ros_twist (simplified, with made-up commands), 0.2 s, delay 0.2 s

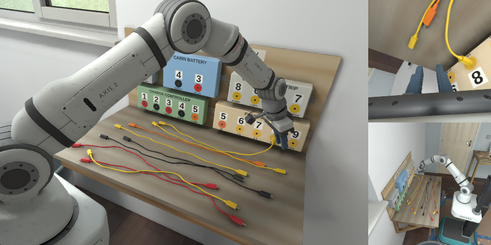R 718 -351 104, 29 -30 -91, 71 70 0, 24. Camera -70 -435 547, 75 47 -48, 55 -83 6

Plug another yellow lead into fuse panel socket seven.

twist: {linear: {x: -0.043, y: -0.029, z: -0.093}, angular: {x: 0.00, y: 0.00, z: -0.71}}
gripper: {position: 0.024}
